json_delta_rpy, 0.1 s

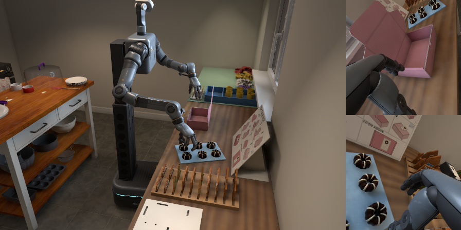R 420 -609 112, -3 1 -100, 82 -57 -3, 74, tips 17 2 123, 28 92 125, 6 92 125, -13 40 67. L 437 89 143, -1 0 -100, -58 82 0, 96, tips 16 13 122, 29 -105 124, 6 -107 125, -13 -40 67. Base. Camera 449 -1839 891, -8 90 -44, 99 10 2

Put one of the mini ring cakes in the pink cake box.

{"right": {"position": {"x": 1.1, "y": 4.6, "z": -10.1}}}
